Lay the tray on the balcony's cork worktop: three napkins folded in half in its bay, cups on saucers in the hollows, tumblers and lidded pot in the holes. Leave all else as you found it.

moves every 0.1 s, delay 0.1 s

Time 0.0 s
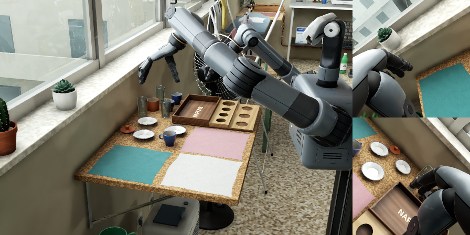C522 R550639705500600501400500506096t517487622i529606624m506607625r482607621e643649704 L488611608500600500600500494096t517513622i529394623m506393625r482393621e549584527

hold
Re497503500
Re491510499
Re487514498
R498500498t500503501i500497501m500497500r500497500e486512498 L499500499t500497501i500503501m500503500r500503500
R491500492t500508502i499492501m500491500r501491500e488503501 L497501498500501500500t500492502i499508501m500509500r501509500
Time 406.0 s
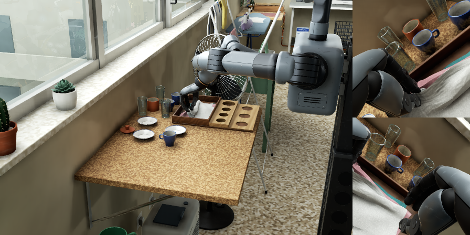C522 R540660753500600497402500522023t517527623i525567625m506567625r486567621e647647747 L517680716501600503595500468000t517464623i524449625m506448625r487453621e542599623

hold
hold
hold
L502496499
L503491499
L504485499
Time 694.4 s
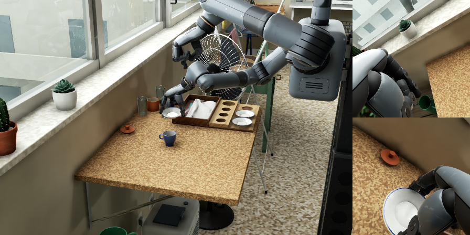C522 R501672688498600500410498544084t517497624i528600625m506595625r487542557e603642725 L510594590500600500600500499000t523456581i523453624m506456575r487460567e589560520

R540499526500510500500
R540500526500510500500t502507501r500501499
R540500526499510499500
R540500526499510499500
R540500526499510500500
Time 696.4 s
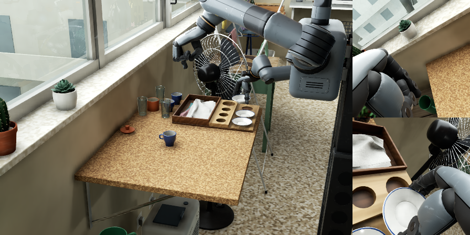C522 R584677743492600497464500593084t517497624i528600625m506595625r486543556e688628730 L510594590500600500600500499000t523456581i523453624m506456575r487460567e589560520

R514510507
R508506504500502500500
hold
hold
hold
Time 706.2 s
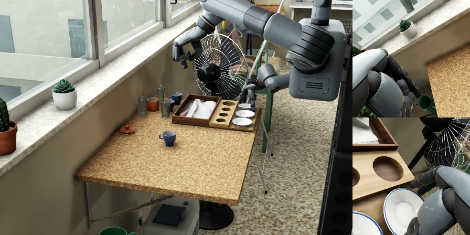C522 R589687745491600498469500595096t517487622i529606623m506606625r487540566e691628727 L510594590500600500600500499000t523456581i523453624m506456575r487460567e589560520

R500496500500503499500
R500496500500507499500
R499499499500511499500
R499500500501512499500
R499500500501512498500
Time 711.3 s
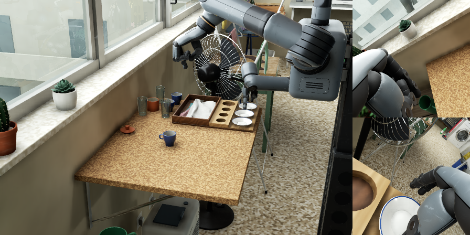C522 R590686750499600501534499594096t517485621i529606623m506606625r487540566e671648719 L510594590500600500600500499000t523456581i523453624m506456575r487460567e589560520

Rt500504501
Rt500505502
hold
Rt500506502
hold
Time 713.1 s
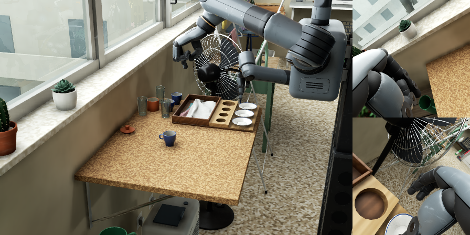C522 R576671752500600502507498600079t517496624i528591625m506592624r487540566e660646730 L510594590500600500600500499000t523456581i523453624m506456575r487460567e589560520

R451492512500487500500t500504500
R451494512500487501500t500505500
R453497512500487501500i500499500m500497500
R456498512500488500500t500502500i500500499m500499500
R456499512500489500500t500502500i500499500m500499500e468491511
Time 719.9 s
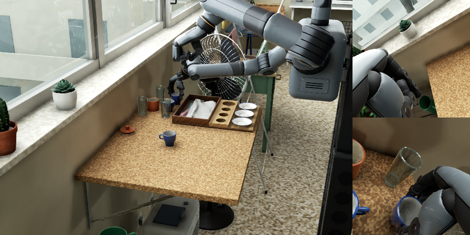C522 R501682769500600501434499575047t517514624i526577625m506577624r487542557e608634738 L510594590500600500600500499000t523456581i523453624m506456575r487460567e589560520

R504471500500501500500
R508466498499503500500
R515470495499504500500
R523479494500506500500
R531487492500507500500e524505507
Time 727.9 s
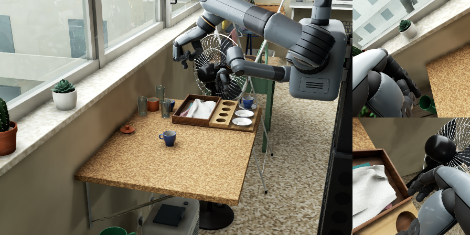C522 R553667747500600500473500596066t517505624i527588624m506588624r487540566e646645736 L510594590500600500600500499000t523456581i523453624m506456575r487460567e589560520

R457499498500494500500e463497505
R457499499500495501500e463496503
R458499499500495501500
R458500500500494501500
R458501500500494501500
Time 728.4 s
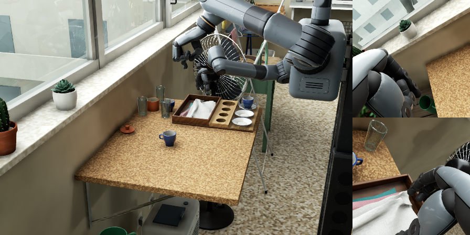C522 R530667746501600500463500593066t517505624i527588624m506588624r487540566e625642737 L510594590500600500600500499000t523456581i523453624m506456575r487460567e589560520

R457501500500495501500
R457502500500495501500
R458503500500495501500
R460503499500495501500
R462504499500495501500e471487494
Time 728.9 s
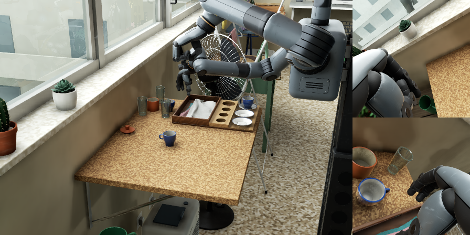C522 R507668745500600500455500589066t517505624i527588624m506588624r487540566e607638733 L510594590500600500600500499000t523456581i523453624m506456575r487460567e589560520

R466509498500496501500
R472513498
R480514498500499501500
R487511499
R494506499
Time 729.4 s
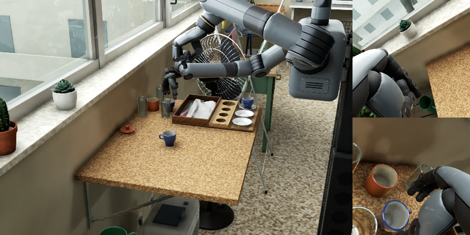C522 R493674744500600500451500587066t517505624i527588624m506588624r487540566e596633728 L510594590500600500600500499000t523456581i523453624m506456575r487460567e589560520

hold
hold
hold
hold
R500501500500499500500
R499504500
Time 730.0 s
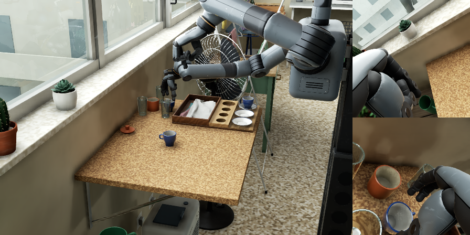C522 R492674744500600500451500587066t517505624i527588624m506588624r487540566e596633728 L510594590500600500600500499000t523456581i523453624m506456575r487460567e589560520

R500506500
R500505499
R500505499
R499506500
R500506500
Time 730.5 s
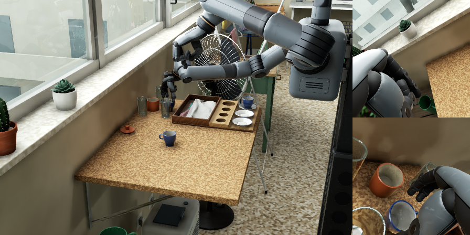C522 R492677744500600500450500587066t517505624i527588624m506588624r487540566e595634727 L510594590500600500600500499000t523456581i523453624m506456575r487460567e589560520

R500505499
R500506500
R500506500
R500505500
R500505500
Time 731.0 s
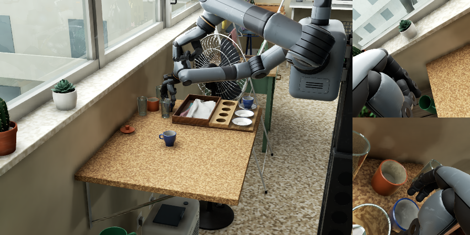C522 R492680744500600500450500587066t517505624i527588624m506588624r487540566e595634727 L510594590500600500600500499000t523456581i523453624m506456575r487460567e589560520

R500506500
R500506500
R501504500
hold
R500500500
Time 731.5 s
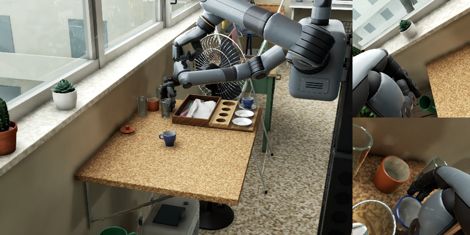C522 R492683744500600500450500587066t517505624i527588624m506588624r487540566e596635726 L510594590500600500600500499000t523456581i523453624m506456575r487460567e589560520

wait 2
Rt500505500i499494500m500495500
hold
Ri499494500m500495500
Rt500504500i499494500m500495500
Rt500504500m500495500
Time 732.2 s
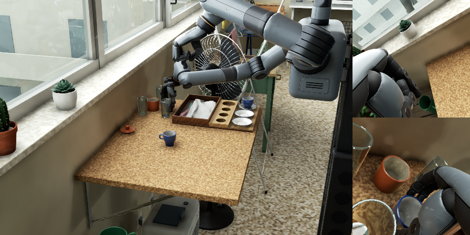C522 R492683744500600500450500587057t517509624i527583624m506584625r487540566e596635726 L510594590500600500600500499000t523456581i523453624m506456575r487460567e589560520

Rt500504500i500495500m500495500
Rt500504500i500495500m500495500
Rt500499500i500501500m500495500
Rt500502500i500499500m500499500
Rt501507500i500498500m500498500r500500499
Rt501514499i500494500m500496499r500500497
Rt501514498i500494499m500495498
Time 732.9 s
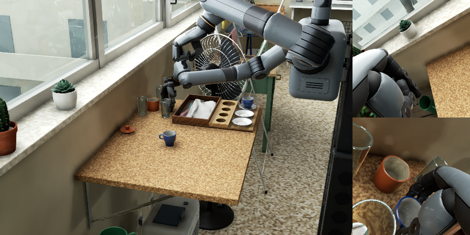C522 R492683744500600500450500587049t517512624i526578625m506578625r487540566e596635726 L510594590500600500600500499000t523456581i523453624m506456575r487460567e589560520

Rt501514498i499492499m500493498r500500497
Rm500492498r500500497
hold
Rr500500497
hold
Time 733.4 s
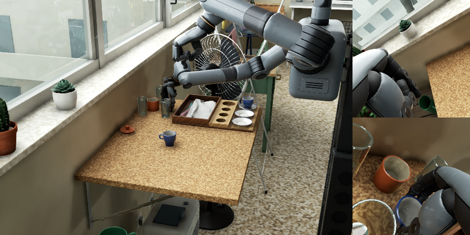C522 R492683744500600500450500587047t517514623i526577625m506577624r487540561e596635726 L510594590500600500600500499000t523456581i523453624m506456575r487460567e589560520

R500495500t501514498r500500497
R500487500
R502477500
R506467499501501500500r500501498
R512466498501502499500e506497511
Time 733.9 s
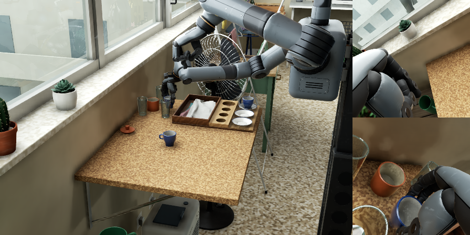C522 R492676744500600500451500587047t517514623i526577625m506577624r487541558e596634727 L510594590500600500600500499000t523456581i523453624m506456575r487460567e589560520

R519475496500503499500e511501511
R528484495500504500500m500493499r500502499e519507509
R535490493500504500500
R540494491500504499500
R541498490499504499500
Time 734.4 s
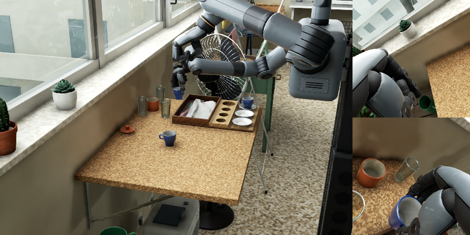C522 R509665740499600501457499590047t517514623i526577625m506577625r486543556e607638733 L510594590500600500600500499000t523456581i523453624m506456575r487460567e589560520

R540500491499505499500
R539501491500506499500
R538501490500506499500e526509501
R537502491500505499500
R538502491500505499500
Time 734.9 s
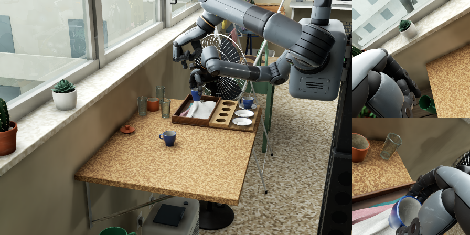C522 R529665736500600500465499594047t517514623i526577625m506577625r486543556e622644733 L510594590500600500600500499000t523456581i523453624m506456575r487460567e589560520

R539502490500506499500
R538503490500506499500
R537503491500505499500
R538504491500505499500e529504498
R538505491500506500500e530504496
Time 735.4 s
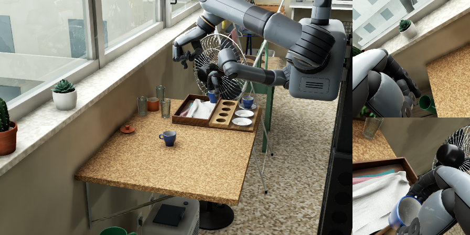C522 R550666731500600501475499597047t517514623i526577625m506577625r486543556e638648732 L510594590500600500600500499000t523456581i523453624m506456575r487460567e589560520

R538506491500506500500e531511481
R537507490499506499500e533513471
R537508490500506499500e534508475
R537508490500505499500e535505476
R534509490500504499500e535505470
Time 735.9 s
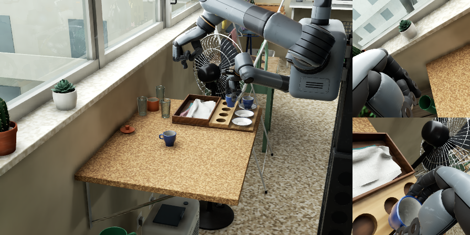C522 R570670726500600500485500599047t517514623i526577625m506577625r486543556e657653720 L510594590500600500600500499000t523456581i523453624m506456575r487460567e589560520

R529509491500503500500e533503466
R524508493e529500470
R518506495e521499479
R510504497e512498488
R504502499500501499500
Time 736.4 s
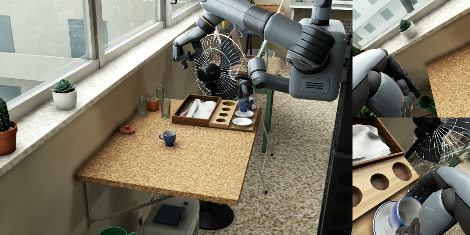C522 R582674723500600500488500599047t517514623i526577625m506577625r486543556e671653707 L510594590500600500600500499000t523456581i523453624m506456575r487460567e589560520

hold
hold
hold
R500501500
R501503500e503500496
R501505501e504500492
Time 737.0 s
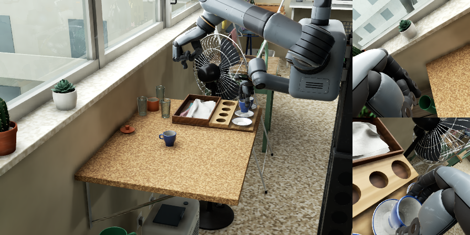C522 R582674723501600500489500599047t517514623i526577625m506577625r486543556e671653706 L510594590500600500600500499000t523456581i523453624m506456575r487460567e589560520

R500506501e504500491
R500506501e503501490
R500505501e503501490
R500504500500500501500e503501490
R500504500e502501489
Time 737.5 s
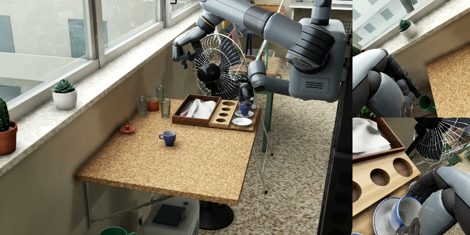C522 R582677723501600500489500599047t517514623i526577625m506577625r486543556e672653701 L510594590500600500600500499000t523456581i523453624m506456575r487460567e589560520

R500504500e501501489
R500503499e501501493
R500502500e501500497
R500502500
hold
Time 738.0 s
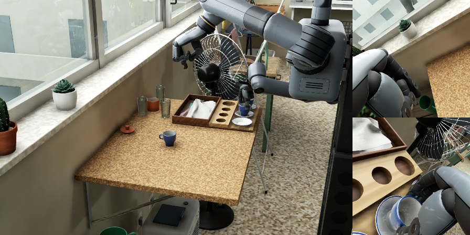C522 R582679723500600500489500599047t517514623i526577625m506577625r486543556e673653697 L510594590500600500600500499000t523456581i523453624m506456575r487460567e589560520

R501501500
R501502500
R500502500
hold
R500502500
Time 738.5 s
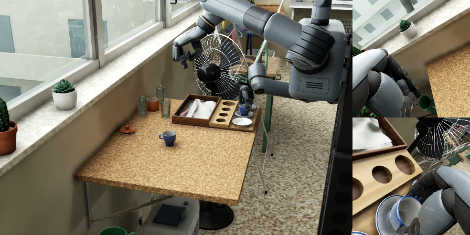C522 R582680723500600501489499599047t517514623i526577625m506577625r486543556e673653697 L510594590500600500600500499000t523456581i523453624m506456575r487460567e589560520

R500503500
R500500500
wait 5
Rt501510499i500495499m500495498
Rt500503500i500498500m500499500
Rt500499500i500501500m500501500
Rt500499500i500502500m500502500
Rt500498500i500502500m500502500
Rt500498500i500503500m500503500
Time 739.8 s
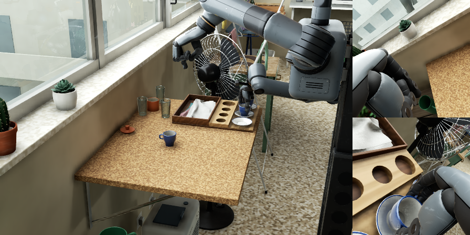C522 R582680723500600500489500599051t516512623i526579625m506579625r486543556e673653697 L510594590500600500600500499000t523456581i523453624m506456575r487460567e589560520

Rt500494500i501506500m500507500r500499502
Ri501507500m500508500r500499505
Rr500499506
Ri500503500r500499505
Rr500499505
Rr500499504
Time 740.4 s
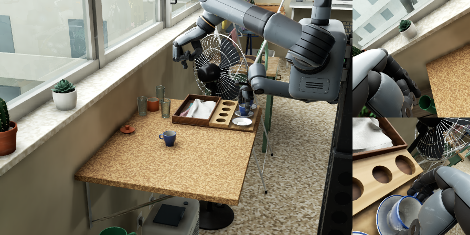C522 R582680723500600500489500599064t516506623i527587625m506587625r487542562e673653697 L510594590500600500600500499000t523456581i523453624m506456575r487460567e589560520

Rt501500500r500499504
hold
hold
R500489500e496502492
R499479500500499500500e491505486
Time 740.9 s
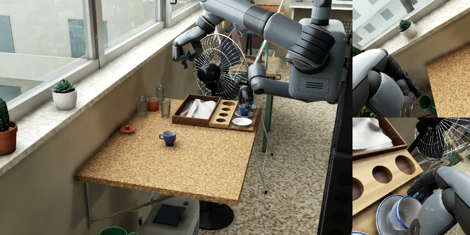C522 R582680723500600500489500599065t517506623i527587625m506587625r487540567e672653696 L510594590500600500600500499000t523456581i523453624m506456575r487460567e589560520

R495478498500495500500e490505493
R490482495500490500500
R484487491500487500500
R479492489500486500500
R477495488500485500500
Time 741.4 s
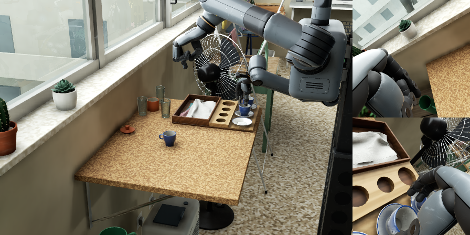C522 R577670720500600500474500596065t517506623i527587625m506587625r487540567e666656697 L510594590500600500600500499000t523456581i523453624m506456575r487460567e589560520

R478497486500485500500e486504503
R479497485500486500500e487503501
R479498485499486500500e487503502
R479499485499485500500e488503499
R480499485500485501500e488503499
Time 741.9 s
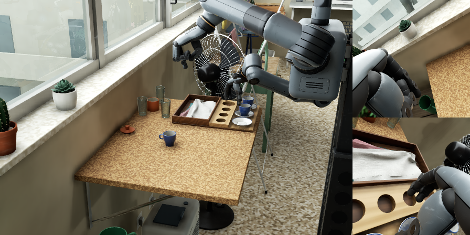C522 R565669712501600500448500586065t517506623i527587625m506587625r487540567e659658698 L510594590500600500600500499000t523456581i523453624m506456575r487460567e589560520

R479498483500485501500e487503503
R479498483500486500500e485502506
R479499483500486500500e485501507
R479499482499485501500
R479499482499485500500
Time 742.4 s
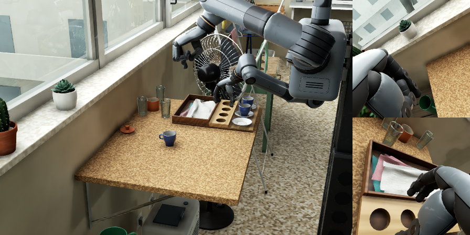C522 R554668703500600501427500568065t517506623i527587625m506587625r487540567e650659701 L510594590500600500600500499000t523456581i523453624m506456575r487460567e589560520

R479499482500486500500
R479499482500486501500
R479499481499485501500
R479500481499485500500e481499513
R479500482500485500500e479498515
